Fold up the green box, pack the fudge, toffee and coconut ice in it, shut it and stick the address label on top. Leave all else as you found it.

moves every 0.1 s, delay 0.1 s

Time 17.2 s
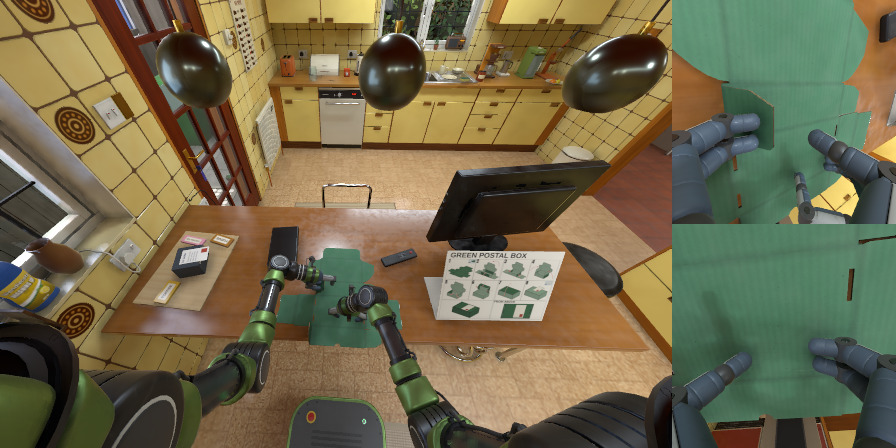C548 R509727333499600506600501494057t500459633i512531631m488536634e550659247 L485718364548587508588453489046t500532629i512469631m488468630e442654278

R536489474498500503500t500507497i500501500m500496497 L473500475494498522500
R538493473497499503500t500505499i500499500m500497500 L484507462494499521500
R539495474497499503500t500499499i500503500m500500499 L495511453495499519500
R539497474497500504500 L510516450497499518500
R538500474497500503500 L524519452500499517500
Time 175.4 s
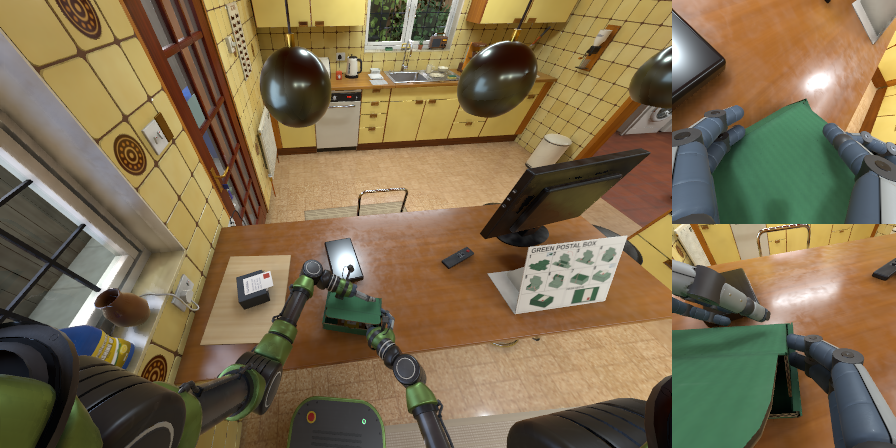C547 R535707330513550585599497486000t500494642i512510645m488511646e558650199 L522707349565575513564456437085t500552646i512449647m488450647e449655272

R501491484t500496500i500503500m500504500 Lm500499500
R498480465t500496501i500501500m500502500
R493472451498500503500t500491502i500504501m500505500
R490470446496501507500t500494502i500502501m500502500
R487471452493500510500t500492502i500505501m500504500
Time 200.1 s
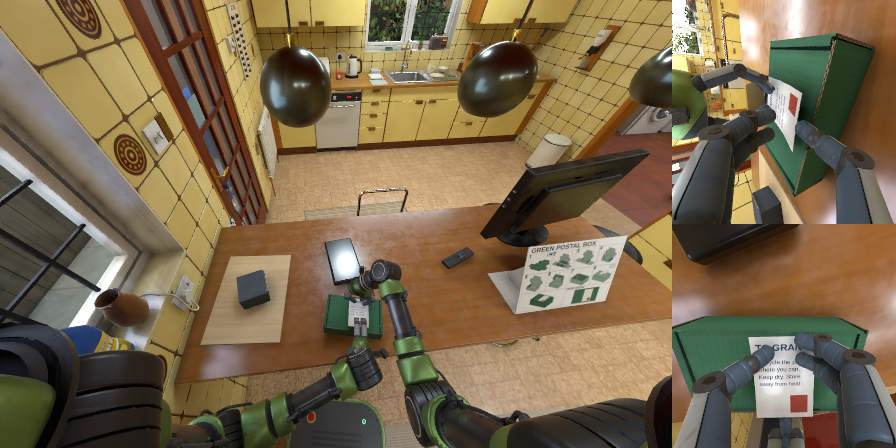C547 R519712345501600502600499499021t500481644i512519645m488519645e549657259 L517708319507550586496587450020t500520645i512483647m488483647e435659245

L498500487
hold
Rt500495502
L500500498
hold
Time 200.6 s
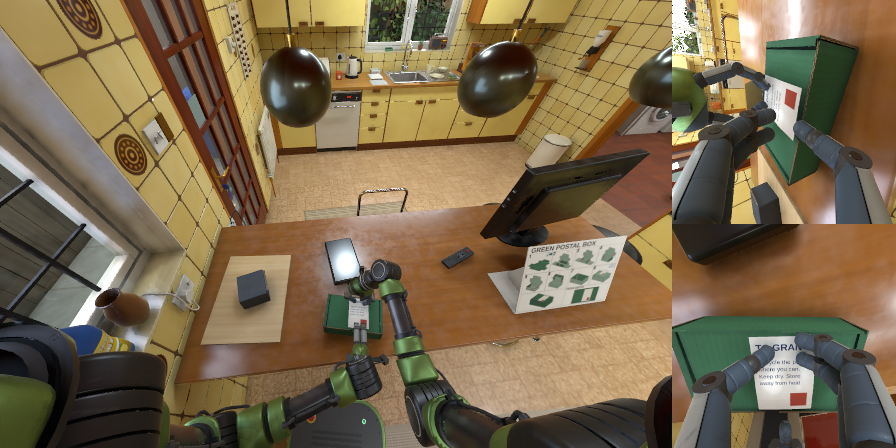C547 R519712345501600502600499499021t500481644i512520645m488520645e549657259 L516708315507550586496586450019t500519645i512483647m488483647e433659244

hold
hold
hold
L501500500
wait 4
R501502499 L491508491498500503500
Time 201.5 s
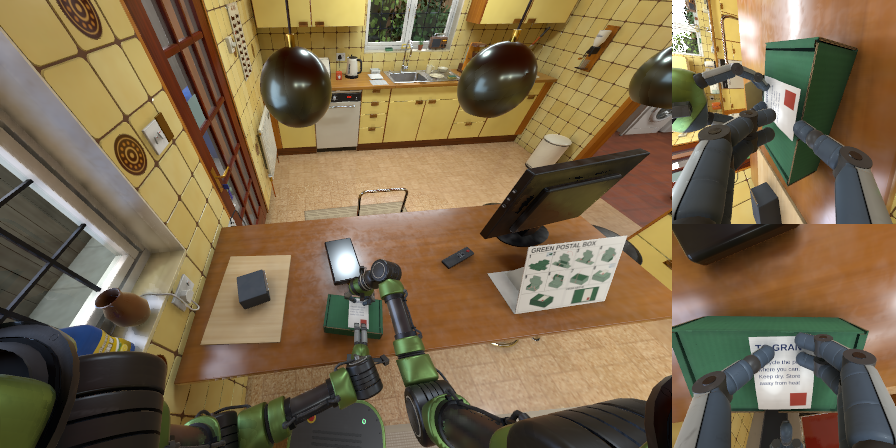C547 R519712345501600502600499499021t500481644i512520645m488520645e549657259 L516708315507550586496586450019t500519645i512483647m488483647e433659245

R501498499 L482516481495500506500
R500494497 L473523475493500509500
R498492493 L469525474493500510500
R496493484t500497501i500501501m500501501 L466525474493500511500
R496497478t500499500 L468523476493500511500
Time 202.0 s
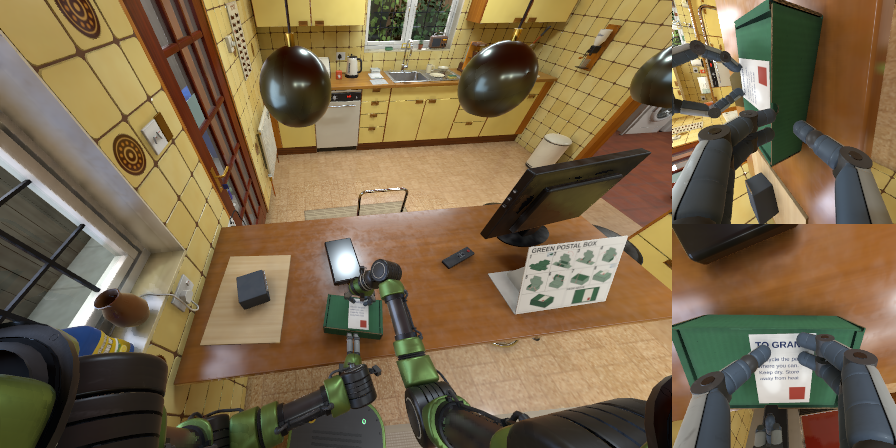C548 R519711344502600502600498499028t500477646i512522646m488522646e549657257 L508716307502557582488582444019t500519645i512483647m488483647e429658243

R497503480m500501500 L476517482
R499508487
R500508494 L495504496499499502500
R500505497
R500497495
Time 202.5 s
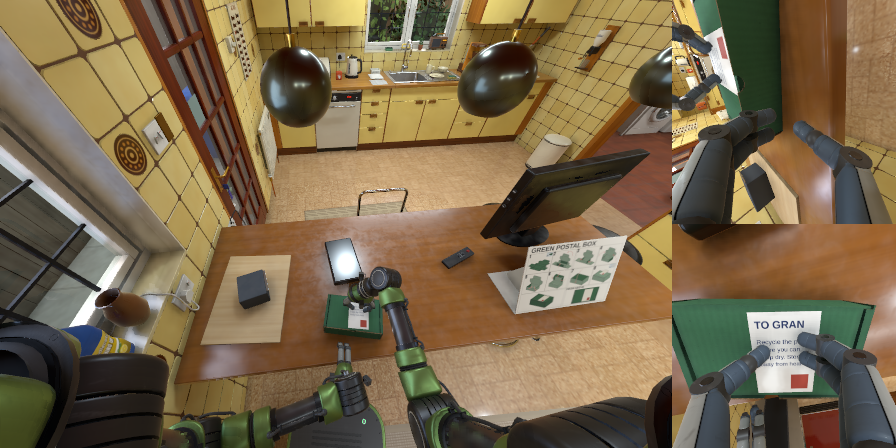C547 R518712339502600502600498499029t500476645i512523647m488523646e550658252 L501721302497561579482578440019t500519645i512483647m488483647e425658242

R500492491
R498492484t500499500
R497495478
R497503480
R499508486
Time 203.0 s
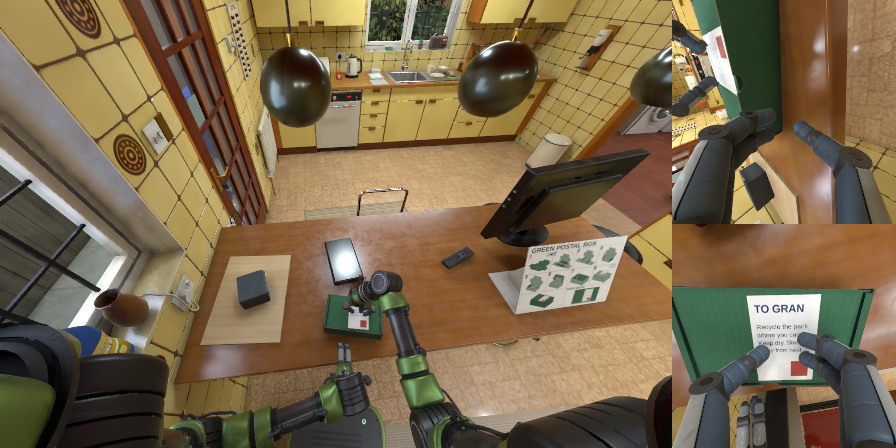C548 R517711333502600502600498499030t500476645i512523647m488523646e550659248 L500721302496561579482577439019t500519645i512483647m488483647e425658242

R500508494
R500504497
R500496496
R499491492
R498491485
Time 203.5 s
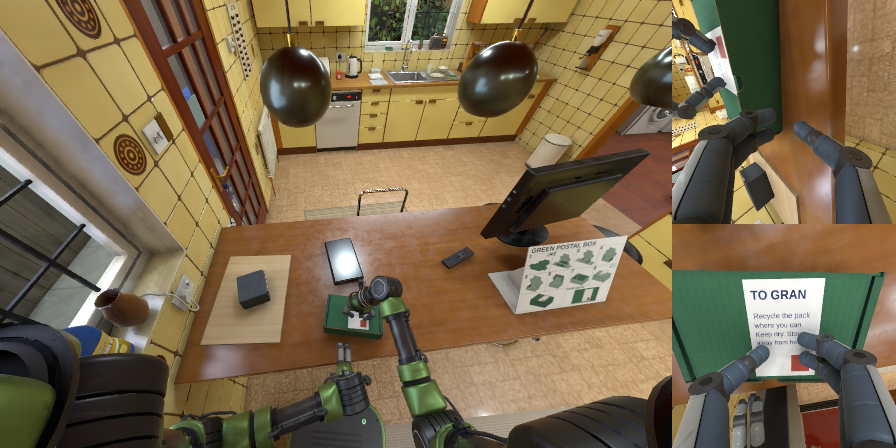C548 R517712331502600502600498499030t500476645i512523647m488523646e551659245 L500721302496561579482577439019t500519645i512483647m488483647e425658242

R497496479
R498504480
R499509486
hold
R500502497i500501500m500501500
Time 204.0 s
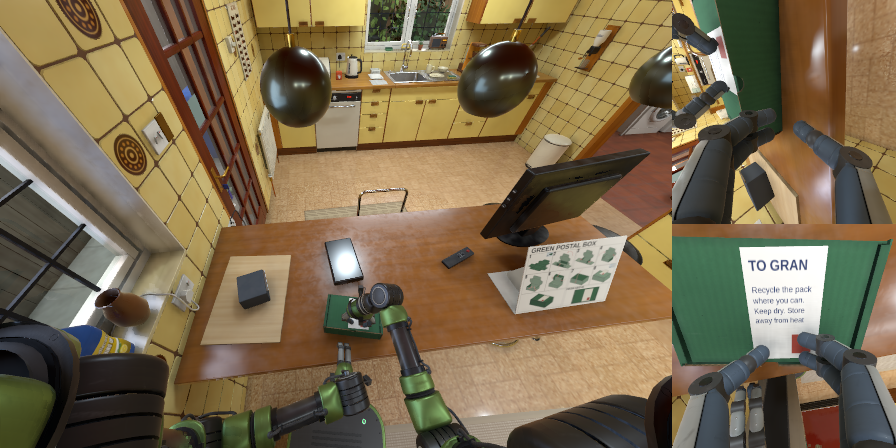C547 R516712325502600502600498498030t500476645i512523647m488523646e552659240 L500721302496561579482577439019t500519645i512483647m488483647e425658242

R503485498501500500500
R510469495502500501500t500496500i500505500m500504500
R526461489506500502500t500494500i500507500m500506500
R543462482510500503500t500496500i500504500m500504500
R554466477512499503500t500491500i500509500m500509500
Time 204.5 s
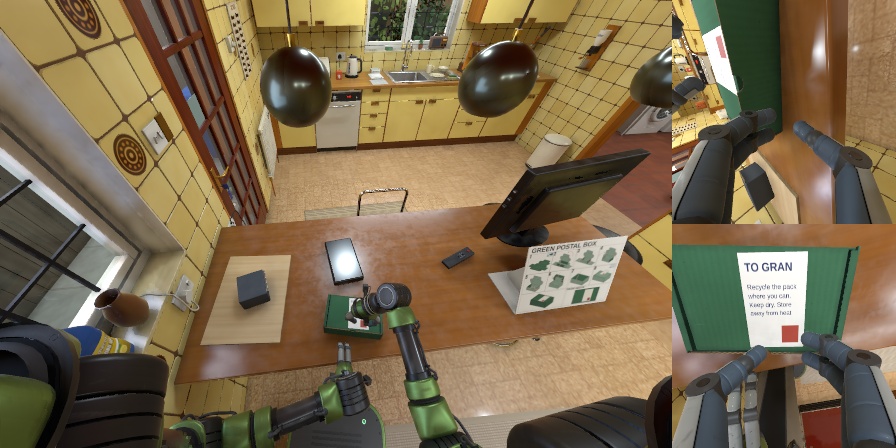C548 R521704322500600506600500498039t500472645i512528647m488527646e552659236 L501721302496561579482577439019t500519645i512483647m488483647e426658242

R559470475513499503500t500496500i500504500m500504500
R560472475514499503500t500489500i500511500m500511500
R557475477513500503500t500491500i500509500m500509500
R540482483510500502500
R522490490
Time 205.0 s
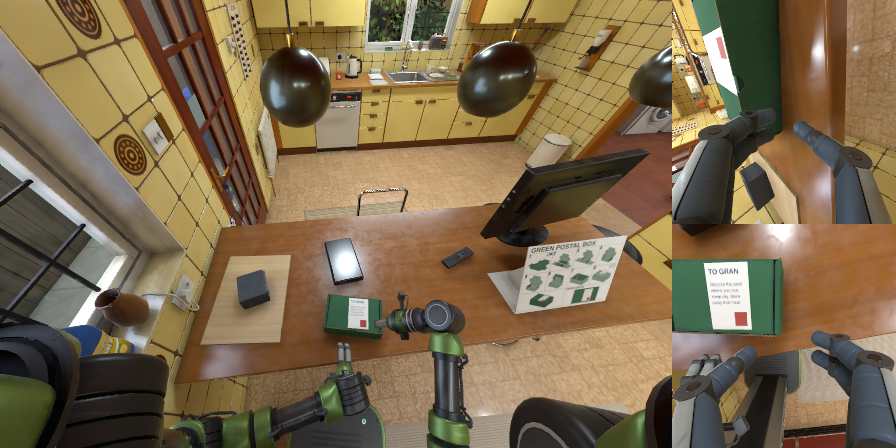C547 R544692314495597524600505500061t500460645i512539647m488538647e548657219 L500721302496561579482577439019t500519645i512483647m488483647e425658242

R508496496
hold
hold
hold
L498491496t500503500i500496500m500496500
L497483493t500504500
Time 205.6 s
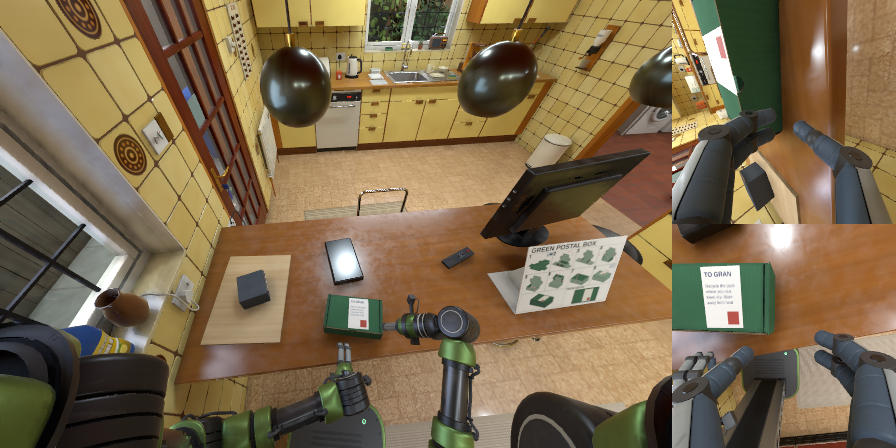C547 R548690312495596527600506500065t500458645i512541647m488540646e545656217 L500721302496561579482577439019t500519645i512483647m488483647e425658242

L495477490t500506500i500493500m500493500
L495475489t500503500i500496500m500496500
L495474489t500506500i500493500m500493500
L496474489t500503500i500497500m500496500
L496474490t500508500i500493500m500493500
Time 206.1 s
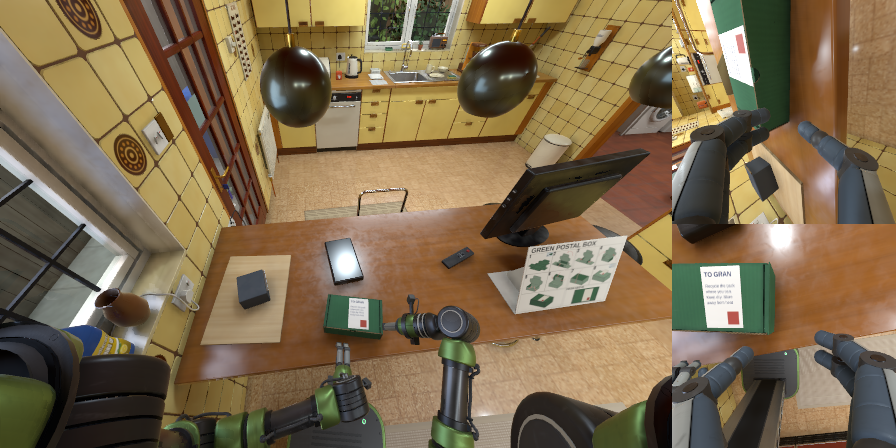C547 R548690313495596527600506500065t500458645i512541647m488540646e545656217 L499713299496561579482577439031t500525646i512476647m488476647e422657242

L496474490t500503500i500497500m500497500
L496473489t500508500i500492500m500492500
L495475490m500494500
L497482492
L498490496
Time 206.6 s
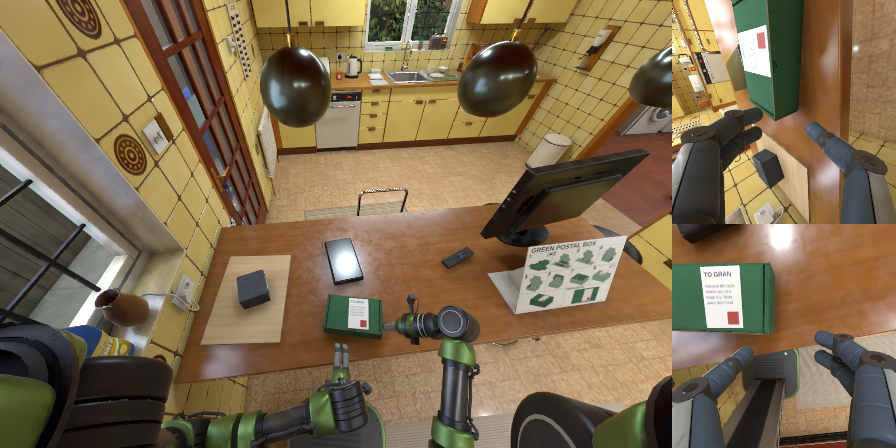C547 R548690313495596527600506500065t500458645i512541647m488540646e545656217 L497702295496561579482577439049t500533646i512468647m488468647e419656242

hold
hold
hold
hold
hold
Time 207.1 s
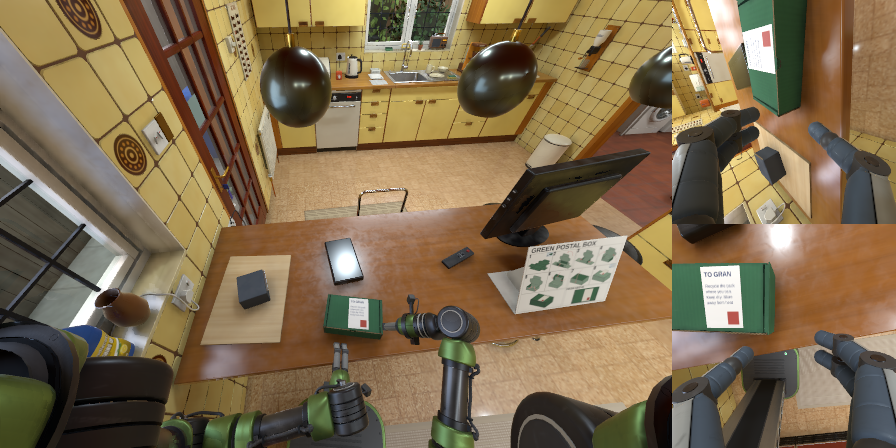C547 R548690313495596527600506500065t500458645i512541647m488540646e545656217 L497700294496561579482577439052t500535646i512466647m488466647e418656243

L500500499
hold
hold
hold
hold
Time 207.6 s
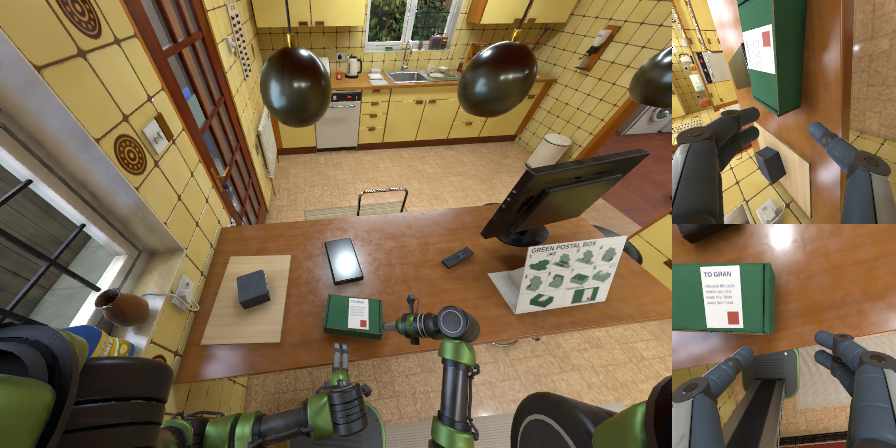C547 R548690313495596527600506500065t500458645i512541647m488540646e545656217 L497700294496561579482577439052t500535646i512466647m488466647e418656243

done
